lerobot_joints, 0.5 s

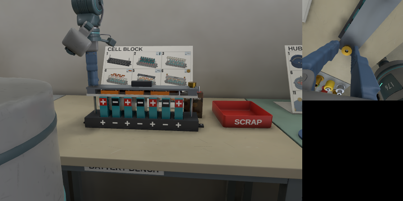R joints 21 32 119 0 29 -118, 468 -171 953, 0 0 -100, -99 -11 0, 37. Torso joints 264. Base. Camera -311 -275 1079, 96 -11 -25, -12 -99 -1
{"j1.pos": 21.4, "j2.pos": 32.4, "j3.pos": 118.7, "j4.pos": 0.4, "j5.pos": 28.6, "j6.pos": -118.0, "grip.pos": 41, "t1.pos": 263.7, "forward.pos": 0.0, "left.pos": 0.0, "turn_left.pos": 0.0}

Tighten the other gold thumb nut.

{"j1.pos": 21.8, "j2.pos": 33.1, "j3.pos": 117.3, "j4.pos": 0.4, "j5.pos": 29.3, "j6.pos": -149.7, "grip.pos": 0, "t1.pos": 263.7, "forward.pos": 0.1, "left.pos": -0.1, "turn_left.pos": 0.0}
